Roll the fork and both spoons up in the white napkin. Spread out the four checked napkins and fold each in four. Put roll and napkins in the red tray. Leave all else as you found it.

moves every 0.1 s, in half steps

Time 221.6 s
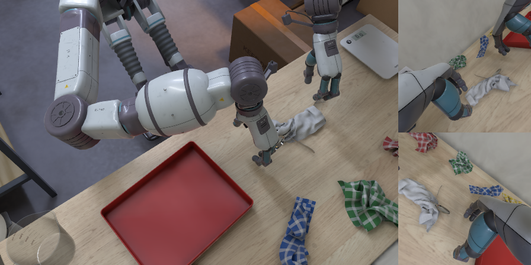C561 R533717365478593529556536426090t522503653i530613655m506613654e420690363 L582708406499600500464500593041t521473654i530412655m506411654e613687534

R508538505
R502536502
R500530500
R500524498500502500500
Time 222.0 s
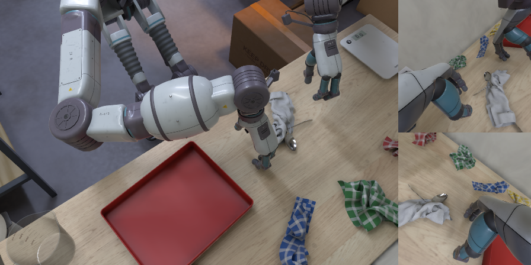C561 R534724366478593530555538425090t522502653i530613655m506613654e420694363 L581708406499600500464500593041t521473654i530412655m506411654e613687534

R500514500
hold
hold
hold
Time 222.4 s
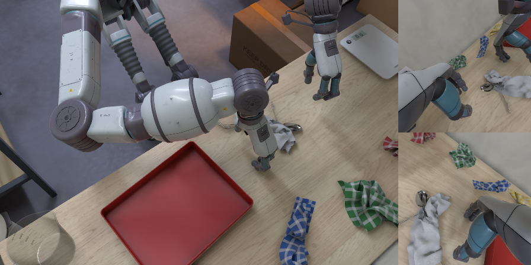C561 R534726366478593530554538425090t522502653i530613655m506613654e420695363 L582708406499600500464500593041t521473654i530412655m506411654e613687534

hold
hold
hold
hold
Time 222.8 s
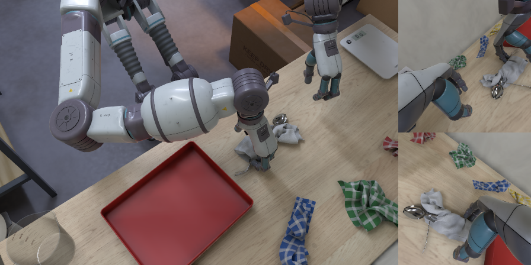C561 R534726366478593530554538425090t522502653i530613655m506613654e420695363 L582708406499600500464500593041t521473654i530412655m506411654e613687534

hold
hold
hold
hold
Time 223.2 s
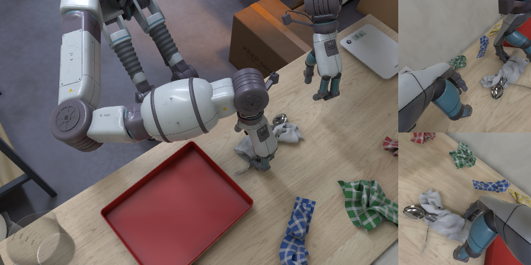C561 R534726366478593530554538425090t522502653i530613655m506613654e420695363 L582708406499600500464500593041t521473654i530412655m506411654e613687534

hold
hold
hold
hold
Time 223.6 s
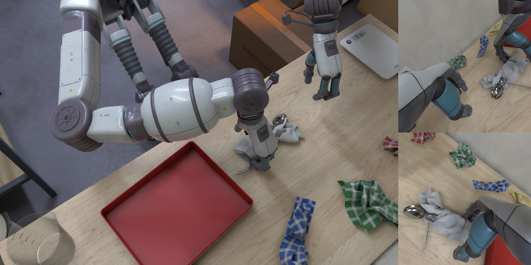C561 R534726366478593530554538425090t522502653i530613655m506613654e420695363 L581708406499600500464500593041t521473654i530412655m506411654e613687534

hold
hold
hold
hold
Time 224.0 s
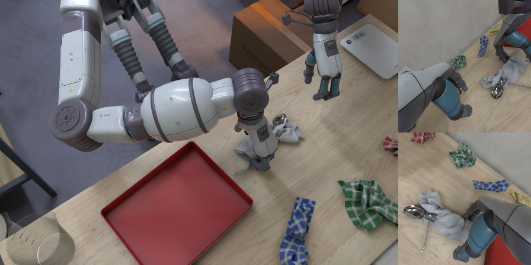C561 R534726366478593530554538425090t522502653i530613655m506613654e420695363 L581708406499600500464500593041t521473654i530412655m506411654e613687534

hold
hold
hold
hold
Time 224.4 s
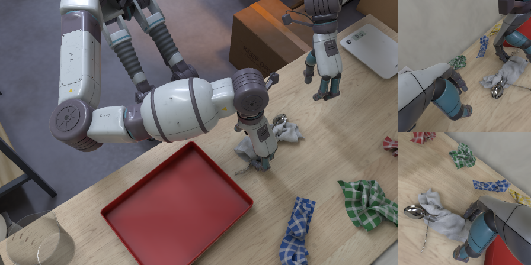C561 R534726366478593530554538425090t522502653i530613655m506613654e420695363 L581708406499600500464500593041t521473654i530412655m506411654e613687534

hold
hold
hold
hold
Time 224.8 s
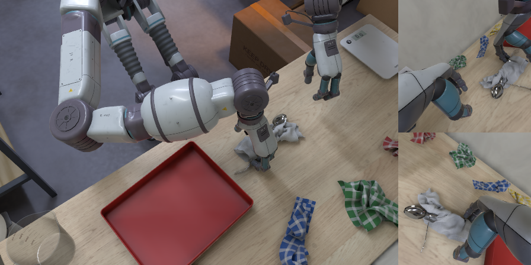C561 R534726366478593530554538425090t522502653i530613655m506613654e420695363 L581708406499600500464500593041t521473654i530412655m506411654e613687534

hold
hold
hold
hold
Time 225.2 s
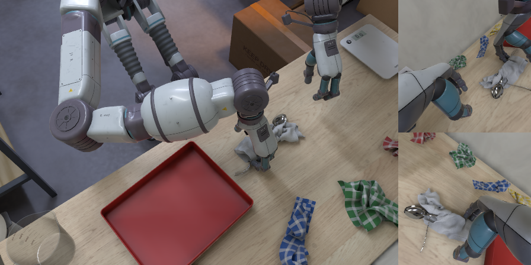C561 R534726366478593530554538425090t522502653i530613655m506613654e420695363 L581708406499600500464500593041t521473654i530412655m506411654e613687534

hold
hold
hold
hold
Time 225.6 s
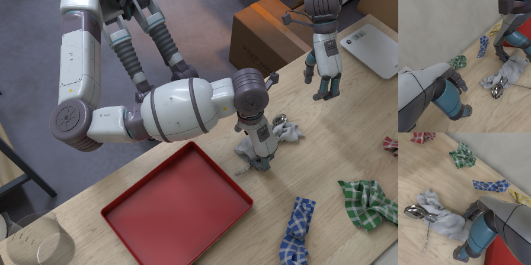C561 R534726366478593530554538425090t522502653i530613655m506613654e420695363 L581708406499600500464500593041t521473654i530412655m506411654e613687534

hold
hold
hold
hold
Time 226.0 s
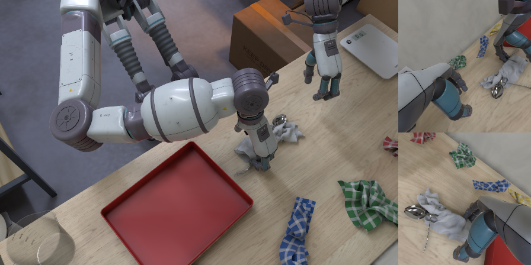C561 R534726366478593530554538425090t522502653i530613655m506613654e420695363 L581708406499600500464500593041t521473654i530412655m506411654e613687534

hold
hold
hold
hold
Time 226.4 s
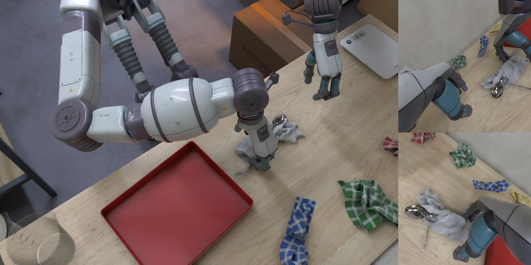C561 R534726366478593530554538425090t522502653i530613655m506613654e420695363 L581708406499600500464500593041t521473654i530412655m506411654e613687534

hold
hold
hold
hold
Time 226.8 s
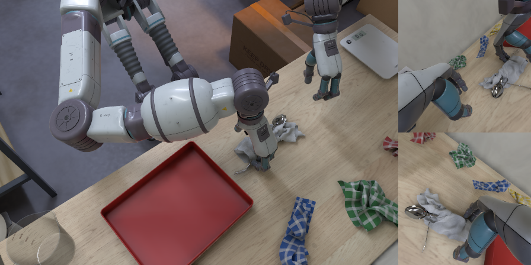C561 R534726366478593530554538425090t522502653i530613655m506613654e420695363 L581708406499600500464500593041t521473654i530412655m506411654e613687534

hold
hold
hold
hold
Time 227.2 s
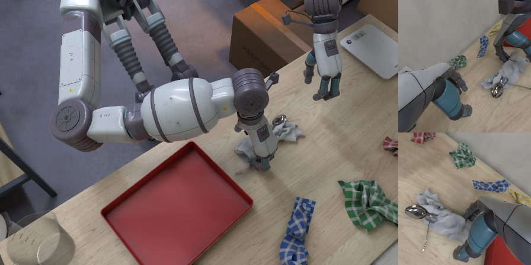C561 R534726366478593530554538425090t522502653i530613655m506613654e420695363 L581708406499600500464500593041t521473654i530412655m506411654e613687534

hold
hold
hold
hold
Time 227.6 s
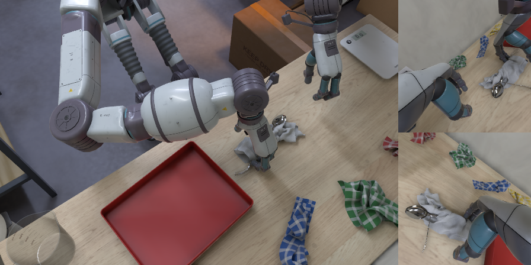C561 R534726366478593530554538425090t522502653i530613655m506613654e420695363 L581708406499600500464500593041t521473654i530412655m506411654e613687534

hold
hold
hold
hold
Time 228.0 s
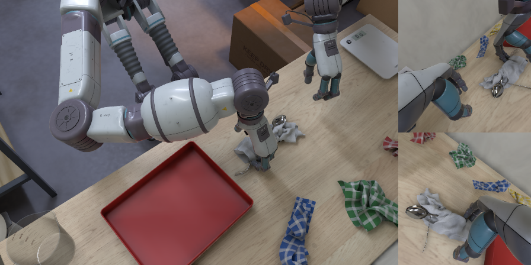C561 R534726366478593530554538425090t522502653i530613655m506613654e420695363 L581708406499600500464500593041t521473654i530412655m506411654e613687534

hold
hold
hold
hold
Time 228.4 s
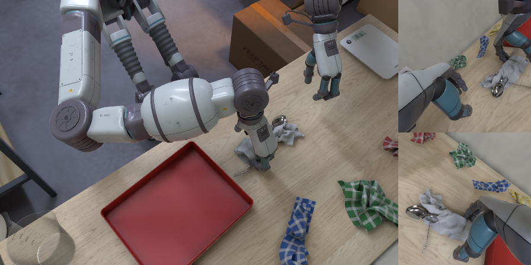C561 R534726366478593530554538425090t522502653i530613655m506613654e420695363 L581708406499600500464500593041t521473654i530412655m506411654e613687534

hold
hold
hold
hold
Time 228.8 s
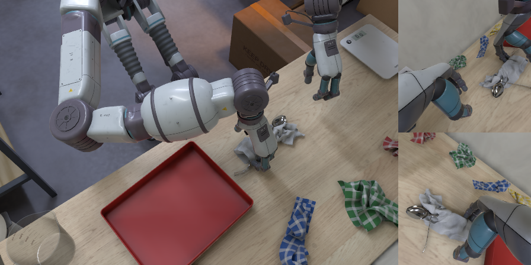C561 R534726366478593530554538425090t522502653i530613655m506613654e420695363 L581708406499600500464500593041t521473654i530412655m506411654e613687534

hold
hold
hold
hold
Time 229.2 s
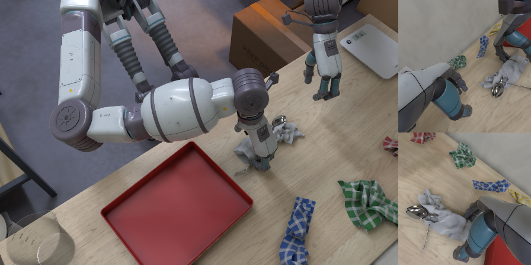C561 R534726366478593530554538425090t522502653i530613655m506613654e420695363 L581708406499600500464500593041t521473654i530412655m506411654e613687534

hold
hold
hold
hold
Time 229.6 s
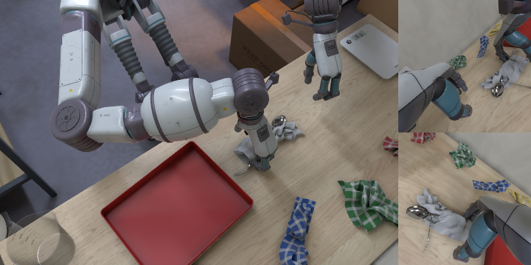C561 R534726366478593530554538425090t522502653i530613655m506613654e420695363 L581708406499600500464500593041t521473654i530412655m506411654e613687534

hold
hold
hold
hold
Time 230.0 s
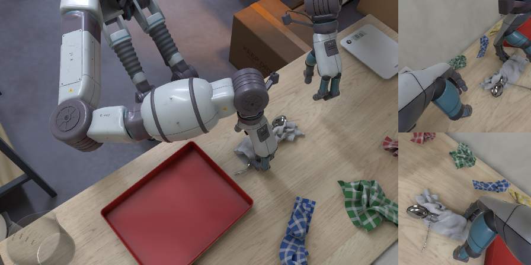C561 R534726366478593530554538425090t522502653i530613655m506614654e420695363 L581708406499600500464500593041t521473654i530412655m506411654e613687534

hold
hold
hold
hold
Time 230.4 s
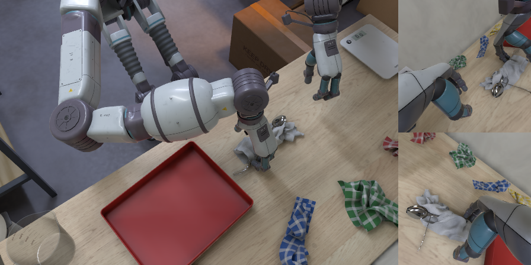C561 R534726366478593530554538425090t522502653i530613655m506613654e420695363 L581708406499600500464500593041t521473654i530412655m506411654e613687534

hold
hold
hold
hold
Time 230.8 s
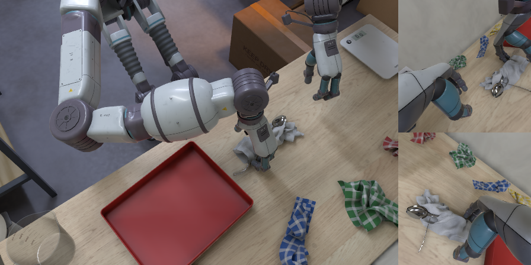C561 R534726366478593530554538425090t522502653i530613655m506613654e420695363 L581708406499600500464500593041t521473654i530412655m506411654e613687534

hold
hold
hold
hold
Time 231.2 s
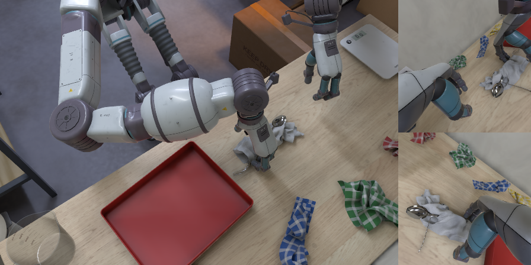C561 R534726366478593530554538425090t522502653i530613655m506613654e420695363 L581708406499600500464500593041t521473654i530412655m506411654e613687534

hold
hold
hold
hold
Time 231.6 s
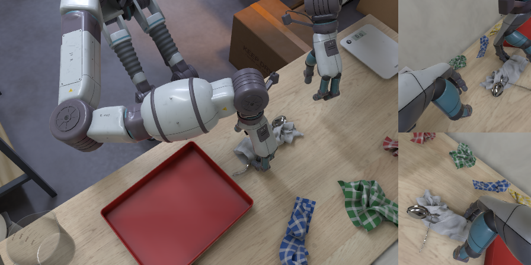C561 R534726366478593530554538425090t522502653i530613655m506613654e420695363 L581708406499600500464500593041t521473654i530412655m506411654e613687534

hold
hold
hold
L498500500
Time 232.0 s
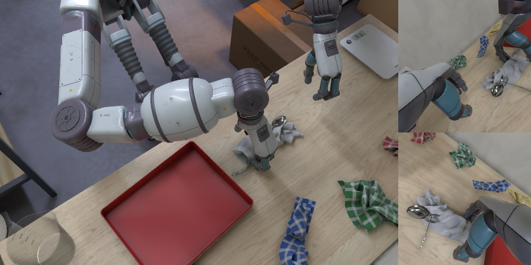C561 R534726366478593530554538425090t522502653i530613655m506613654e420695363 L581708406499600500464500593041t521473654i530412655m506411654e613687534

L482504494504494500500t500502500i500497500m500497500
L465508487508486503500
L450512479510480505500t500502500m500498500
L442516476511478507500
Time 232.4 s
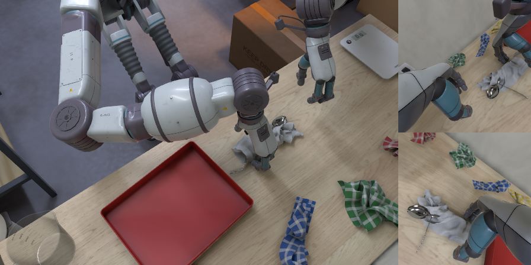C561 R534726366478593530554538425090t522502653i530613655m506613654e420695363 L575709404497600504456495590045t521474653i530409655m506409654e613687526

L438520478513478507500e487494426
L438522480512478505500e485494428
L443522483510480505500e484498436
R500500500 L449524485510484505500
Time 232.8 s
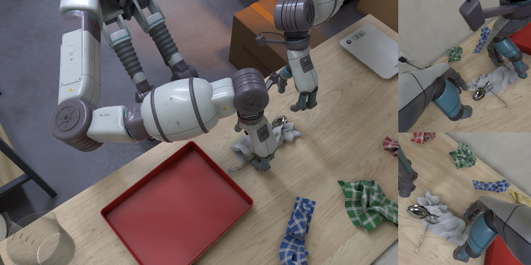C561 R534726366478593530554538425090t522502653i530613655m506613654e420695363 L562714400491599511443486581046t521475653i530409655m506409654e610686512

L463524490506490503500
L472528495
L480530498
L484530498
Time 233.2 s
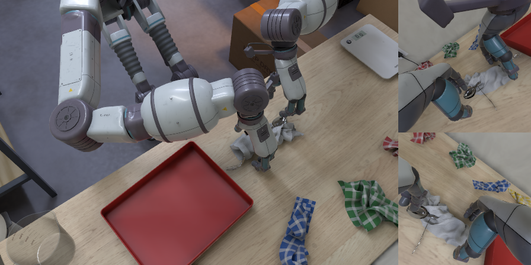C561 R534726366478593530554538425090t522502653i530613655m506613654e420695363 L556719399490599513439483578046t521475653i530409655m506409654e608689507

L488528499
L492522501
L496514502
hold
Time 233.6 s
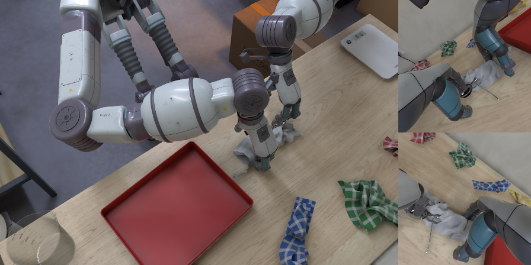C561 R534726366478593530554538425091t522502653i530613655m506614654e420695363 L554724399490599513440483578046t521475653i530409655m506409654e607692506

hold
hold
hold
hold
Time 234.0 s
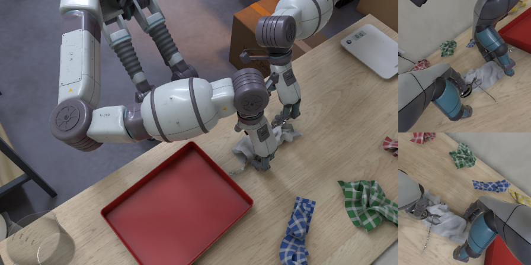C561 R534726366478593530554538425090t522502653i530613655m506613654e420695363 L554724399490599513440483578046t521475653i530409655m506409654e607692506

hold
hold
hold
hold
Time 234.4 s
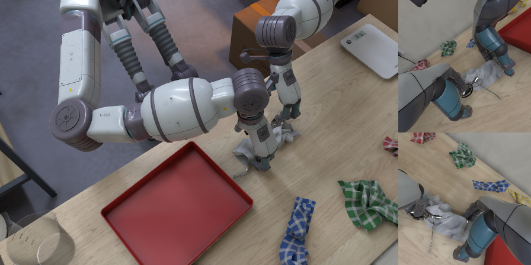C561 R534726366478593530554538425091t522502653i530613655m506614654e420695363 L554724399490599513440483578046t521475653i530409655m506409654e607692506

hold
hold
hold
hold
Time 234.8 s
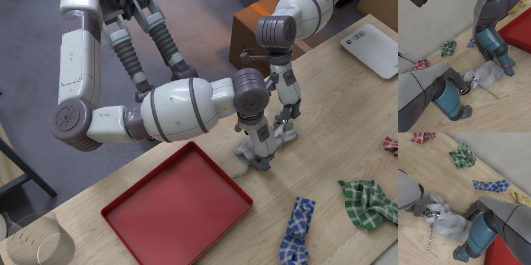C561 R534726366478593530554538425091t522502653i530613655m506614654e420695363 L554724399490599513440483578046t521475653i530409655m506409654e607692506

hold
hold
hold
hold
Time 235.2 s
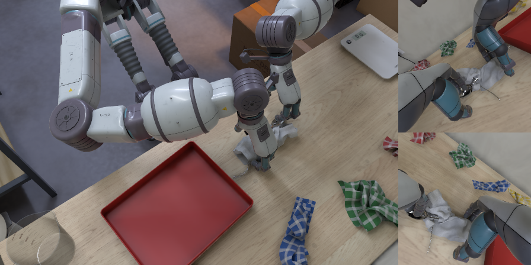C561 R534726366478593530554538425091t522502653i530613655m506614654e420695363 L554724399490599513440483578046t521475653i530409655m506409654e607692506

hold
hold
hold
hold
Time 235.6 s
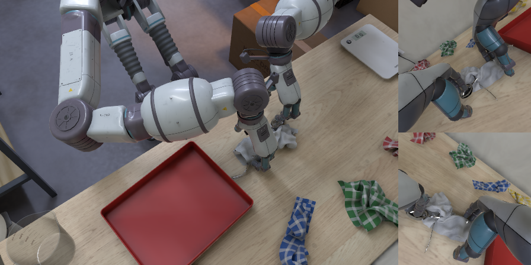C561 R534726366478593530554538425091t522502653i530613655m506613654e420695363 L554724399490599513440483578046t521475653i530409655m506409654e607692506

hold
hold
hold
hold
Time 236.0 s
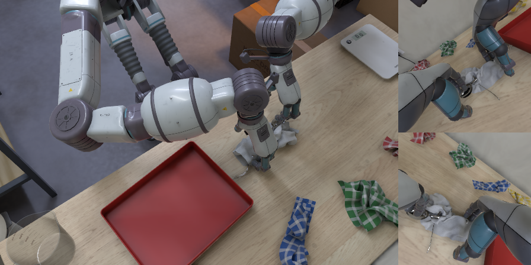C561 R534726366478593530554538425091t522502653i530613655m506613654e420695363 L554724399490599513440483578046t521475653i530409655m506409654e607692506

hold
hold
hold
hold
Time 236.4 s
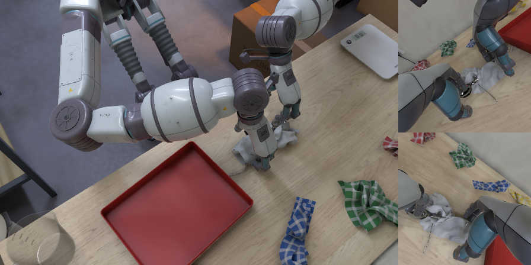C561 R534726366478593530554538425091t522502653i530613655m506613654e420695363 L554724399490599513440483578046t521475653i530409655m506409654e607692506

hold
hold
hold
hold
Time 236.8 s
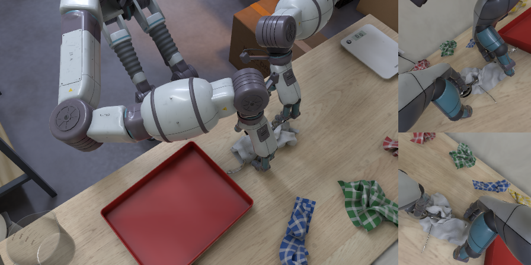C561 R534726366478593530554538425091t522502653i530613655m506613654e420695363 L554724399490599513440483578046t521475653i530409655m506409654e607692506

hold
hold
hold
hold
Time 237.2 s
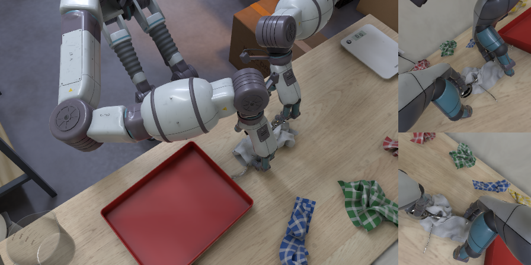C561 R534726366478593530554538425091t522502653i530613655m506614654e420695363 L554724399490599513440483578046t521475653i530409655m506409654e607692506

hold
hold
hold
hold
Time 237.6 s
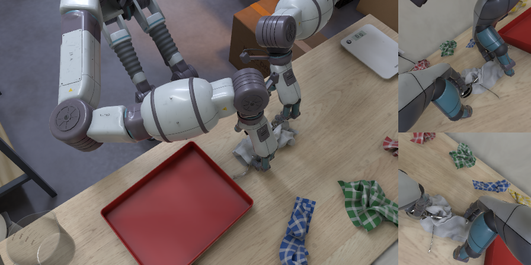C561 R534726366478593530554538425091t522502653i530613655m506614654e420695363 L554724399490599513440483578046t521475653i530409655m506409654e607692506

hold
hold
L500504500
L500506498
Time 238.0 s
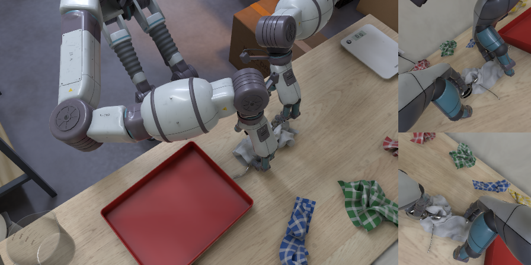C561 R534726366478593530554538425091t522502653i530613655m506613654e420695363 L554724399490599513440483578046t521475653i530409655m506409654e607692506

L500510498
L500510498
L500512500
L500512500
